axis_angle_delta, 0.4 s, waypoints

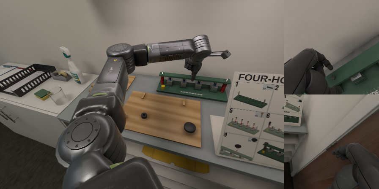R 348 -363 311, 0 0 -100, 100 0 0, 96, tips 15 -12 123, 21 106 124, 4 106 125, -13 107 122, -28 104 102. L 563 472 96, -2 3 -100, -71 -70 -1, 27, tips 15 -17 125, 15 -76 125, 7 -44 68, -10 -41 60, -22 -41 54. Base. Head 62 39. Camera 74 76 490, 31 69 -66, 88 -47 -8

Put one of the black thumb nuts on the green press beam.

right position: 0.0 0.0 0.0; rotation: 0.07 -0.99 0.13 0.1
left position: -3.5 -0.5 3.1; rotation: 0.00 0.01 -1.00 5.7; gripper: 2.7; thumb: 0.0 0.0 0.0; index: 0.0 0.0 0.0; middle: 0.0 0.0 0.6; ring: 0.0 0.1 0.5; little: 0.0 0.1 0.3
base: 0.0 0.0 0.0
head: -0.2 0.0
